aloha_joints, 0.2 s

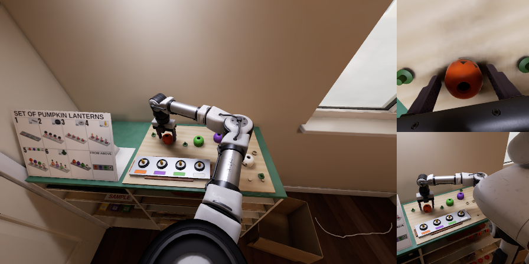R joints 33 93 -92 89 -88 88 -104, 791 114 917, 1 -1 -100, -33 -94 1, 75. Torso joints 652. Base. Camera 253 -8 1448, 73 -7 -68, -9 -100 0
[0.568, 1.627, -1.606, 1.559, -1.529, 1.543, -1.811, 0.69, 0.652, 0.000, 0.000, 0.000]

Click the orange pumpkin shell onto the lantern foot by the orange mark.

[0.568, 1.627, -1.606, 1.559, -1.529, 1.543, -1.811, 0.46, 0.652, 0.000, 0.000, 0.000]
